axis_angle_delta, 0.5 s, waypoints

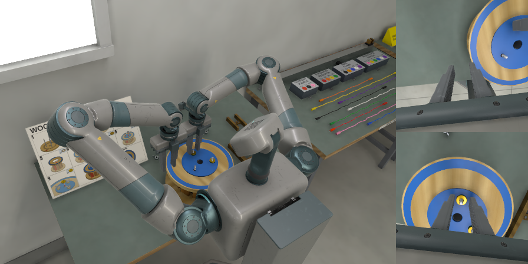R 457 -47 1026, 0 0 -100, 9 -100 0, 33. L 377 124 1098, 0 0 -100, 4 -100 0, 34. Base. Camera -363 559 2115, 57 -43 -69, -54 -84 8

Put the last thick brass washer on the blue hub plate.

right position: 5.6 -9.8 0.9; rotation: -0.01 0.05 -1.00 1.9
left position: 0.0 0.0 0.0; rotation: -1.00 -0.07 0.01 0.1
base: 0.0 0.0 0.0
